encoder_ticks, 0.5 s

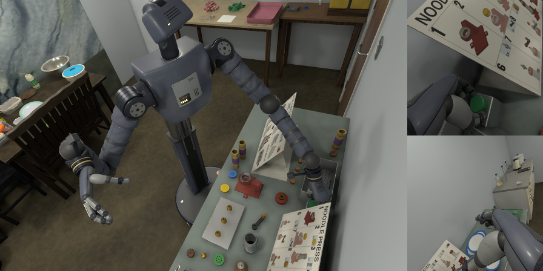R joints -4 41 62 136 68 -87 74, 401 -438 1384, 70 56 -44, 63 -77 1, 96, tips 15 -12 123, 21 106 124, 4 106 125, -13 107 122, -28 104 102. L joints 44 17 -46 43 47 -37 -8, 681 199 891, 0 0 -100, -94 34 0, 20, tips 16 -23 124, 15 -72 125, 7 -44 67, -9 -40 59, -21 -39 54. Torso joints 908. Base. Camera 850 -358 1963, -59 31 -74, 60 78 -15
2005,2517,2748,3591,2823,1062,2889,96,15,-12,123,21,106,124,4,106,125,-13,107,122,-28,104,102,2548,2245,1527,2532,2585,1629,1958,20,16,-23,124,15,-72,125,7,-44,67,-9,-40,59,-21,-39,54,908,0,0,2048

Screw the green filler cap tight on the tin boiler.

2005,2517,2747,3590,2823,1063,2888,96,15,-12,123,21,106,124,4,106,125,-13,107,122,-28,104,102,2509,2167,1592,2576,2087,1471,2638,26,16,-19,124,15,-75,125,7,-44,69,-9,-40,61,-21,-39,56,908,0,0,2048
